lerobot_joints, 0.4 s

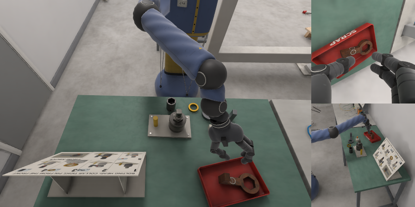R joints 99 4 -97 41 -55 19 57, 1139 142 1009, 34 48 -80, 8 84 54, 37, tips 0 -30 176, 15 29 178, -15 29 178. Torso joints 593. Base. Camera 1331 -135 1634, -56 -6 -83, -7 100 -2
{"j1.pos": 98.6, "j2.pos": 3.6, "j3.pos": -97.1, "j4.pos": 40.9, "j5.pos": -55.4, "j6.pos": 18.9, "j7.pos": 56.9, "grip.pos": 24, "thumb_x.pos": 0.0, "thumb_y.pos": -30.3, "thumb_z.pos": 175.8, "index_x.pos": 15.2, "index_y.pos": 29.1, "index_z.pos": 177.6, "middle_x.pos": -15.2, "middle_y.pos": 28.9, "middle_z.pos": 177.5, "t1.pos": 593.5, "forward.pos": 0.0, "left.pos": 0.0, "turn_left.pos": 0.0}

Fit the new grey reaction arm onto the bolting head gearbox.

{"j1.pos": 104.7, "j2.pos": -1.7, "j3.pos": -102.3, "j4.pos": 46.7, "j5.pos": -71.1, "j6.pos": 20.6, "j7.pos": 64.4, "grip.pos": 26, "thumb_x.pos": 0.0, "thumb_y.pos": -32.4, "thumb_z.pos": 176.9, "index_x.pos": 15.2, "index_y.pos": 30.4, "index_z.pos": 178.6, "middle_x.pos": -15.2, "middle_y.pos": 30.2, "middle_z.pos": 178.6, "t1.pos": 594.4, "forward.pos": 0.0, "left.pos": 0.0, "turn_left.pos": 0.0}
